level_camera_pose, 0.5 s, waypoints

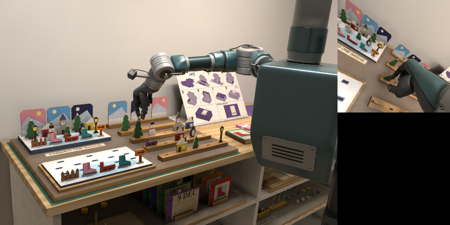R -83 338 1175, -1 100 2, -55 -2 84, 7, tips 15 31 124, 15 63 126, 7 44 74, -10 41 66, -22 40 59. Base. Camera 1280, 2 27 96, 100 -6 0
R479584544499600502445498584007t500500500i500500500m500500500r500500500l500500500 B500500500

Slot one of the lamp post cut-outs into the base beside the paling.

R476589577500600500443500582008t500499500m500500501l501500500
